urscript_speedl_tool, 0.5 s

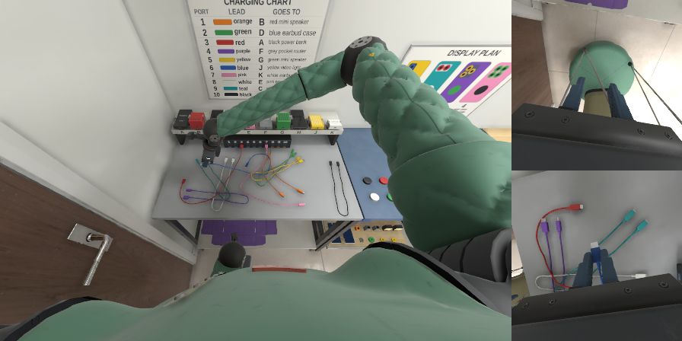R -232 652 507, -38 93 -1, -5 0 100, 15. L -71 843 109, 2 100 -2, 99 -2 -11, 40. Base. Head -9 54. Camera 1550, 0 82 58, 100 0 0

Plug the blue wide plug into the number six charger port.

speedl(in_tool([0.156, 0.011, -0.020, -0.01, -0.08, 0.01]), a=5) # right
rq_move(255) # right
speedl(in_tool([-0.001, -0.002, 0.000, 0.00, 0.00, 0.00]), a=5) # left
rq_move(162) # left
set_base([0.000, 0.000, 0.000])
set_head([0.00, 0.00])
